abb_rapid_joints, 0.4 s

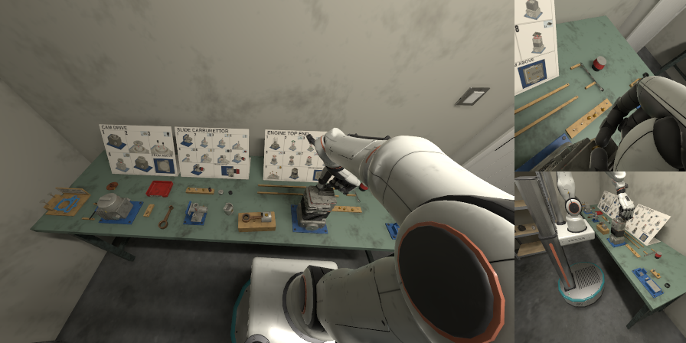R joints 6 -10 134 -48 55 69, 449 -107 1035, -7 17 -98, 36 -91 -18, 0, tips 25 54 154, 27 79 157, 9 64 89, -14 60 80, -31 59 72. Torso joints 571. Base. Head 3 49. Camera 18 160 1634, 65 3 -76, 5 -100 0
MoveAbsJ [6.0,-9.7,134.3,-47.5,55.2,68.6], vmax, fine, tool0;
g_MoveTo 0.0;
Set_thumb [25.3,53.6,153.8];
Set_index [27.2,78.8,157.1];
Set_middle [9.2,64.4,88.8];
Set_ring [-13.9,60.3,79.7];
Set_little [-31.2,59.4,72.1];
Set_torso [570.9];
Set_base [0.0,0.0,0.0];
Set_head [3.0,49.4];

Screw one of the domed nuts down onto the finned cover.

MoveAbsJ [-7.1,2.1,127.4,-66.8,83.4,102.6], vmax, fine, tool0;
Set_thumb [25.3,61.3,150.5];
Set_index [28.6,67.8,151.0];
Set_middle [9.2,64.5,88.8];
Set_ring [-14.0,60.5,79.3];
Set_little [-30.3,58.6,72.6];
Set_base [-0.1,-0.1,0.0];
